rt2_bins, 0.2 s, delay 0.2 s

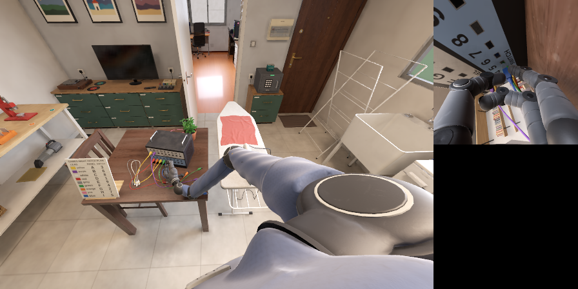R 961 -122 819, 100 1 -7, -7 53 -85, 0, tips 0 -11 166, 15 13 176, -15 -25 119. Base. Camera 128 -50 1735, 61 -39 -69, -54 -84 0

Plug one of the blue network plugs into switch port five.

0 128 128 128 128 128 128 255 128 128 128 128 128 128 128 128 128 128 128 128
